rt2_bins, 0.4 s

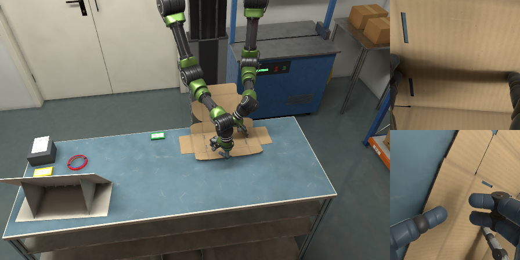R 576 -66 847, -38 -24 -89, -75 -48 45, 23, tips 0 -17 127, 12 23 131, -12 23 131. L 451 56 816, 1 1 -100, -1 -100 -1, 126, tips 0 76 145, 12 -74 146, -12 -74 147. Base. Camera 1649 -312 2055, -72 9 -69, 15 99 -3

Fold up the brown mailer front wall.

0 137 128 110 128 128 128 195 128 127 128 128 128 128 128 128 128 128 128 128 128 128 128 16 128 127 129 128 128 128 128 128 128 128 128 128
